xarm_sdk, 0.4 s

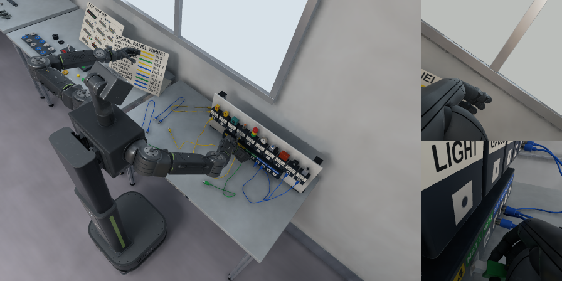R 658 -370 54, 56 6 -83, 0 -100 -7, 2, tips 6 28 90, 16 46 93, 6 38 52, -8 36 47, -18 35 43. L 505 401 387, 55 -79 -26, -82 -57 0, 81, tips 13 10 103, 18 -89 104, 3 -90 105, -11 -90 102, -24 -88 86. Base. Camera -276 -697 1390, 51 33 -79, 66 -74 13
right.set_servo_cartesian([658.2, -370.4, 53.5, -175.0, -33.8, -2.9])
right.set_gripper_position(17)
right.move_thumb(5.8, 27.8, 89.8)
right.move_index(15.7, 45.9, 92.7)
right.move_middle(5.6, 38.1, 52.0)
right.move_ring(-8.3, 36.3, 46.9)
right.move_little(-18.1, 35.0, 43.0)
left.set_servo_cartesian([504.9, 400.6, 387.1, -179.9, -75.0, -55.2])
left.set_gripper_position(850)
left.move_thumb(12.6, 10.4, 103.3)
left.move_index(17.7, -89.1, 104.2)
left.move_middle(3.3, -89.6, 105.2)
left.move_ring(-10.5, -90.1, 102.1)
left.move_little(-23.7, -87.9, 85.7)
base.move(0.0, 0.0, 0.0)

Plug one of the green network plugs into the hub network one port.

right.set_servo_cartesian([671.6, -365.1, 55.4, -175.1, -33.8, -2.7])
right.set_gripper_position(0)
right.move_thumb(16.5, 47.9, 77.7)
right.move_index(20.3, 24.3, 75.1)
right.move_middle(5.6, 37.7, 52.3)
right.move_ring(-8.4, 36.5, 46.8)
right.move_little(-17.6, 34.2, 43.8)
left.set_servo_cartesian([507.5, 402.3, 385.4, -180.5, -74.9, -54.7])
base.move(0.3, 0.0, 0.1)
